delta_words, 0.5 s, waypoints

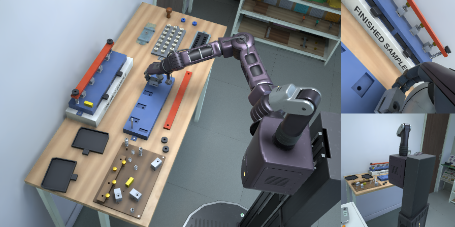R 28 1212 1067, 6 99 16, -94 1 34, 34, tips 13 16 104, 20 62 105, 5 62 105, -9 35 47, -19 35 43. Base. Camera 1284, 7 80 59, 100 -8 0

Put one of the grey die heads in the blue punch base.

R right 2 down 8 away 35 tipaway 0 close 15t502527492i499486497m499486495r500500500l500500500
